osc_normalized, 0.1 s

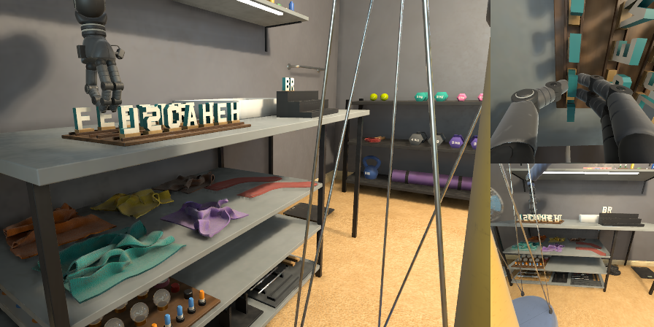R 775 211 884, -5 -1 -100, -100 -7 5, 11, tips 0 -17 176, 15 17 178, -15 16 178. Base. Camera -118 645 906, 64 -74 -21, -76 -65 -2

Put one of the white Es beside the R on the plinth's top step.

[-0.003, -0.004, 0.041, 0.000, 0.000, 0.000, 1.00, 0.000, 0.000, 0.000, 0.000, 0.000, 0.000, 0.000, -0.009, -0.002, 0.000, 0.000, 0.000]
